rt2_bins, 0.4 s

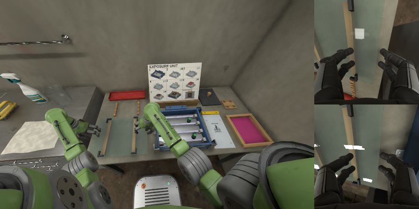R 441 70 70, 0 29 -96, 0 -96 -29, 62, tips 18 -39 146, 18 39 147, -18 39 147, -18 -39 147. L 440 411 68, 0 -29 -96, -1 96 -29, 62, tips 19 39 146, 18 -39 147, -18 -39 147, -18 39 147. Base. Camera 109 -4 766, 63 -5 -78, -8 -100 0

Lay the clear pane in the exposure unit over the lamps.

0 128 127 127 128 128 128 129 128 128 128 128 128 128 128 128 128 128 128 128 129 127 126 128 128 128 130 128 128 128 128 128 128 128 128 128 128 128 128 128 128 128
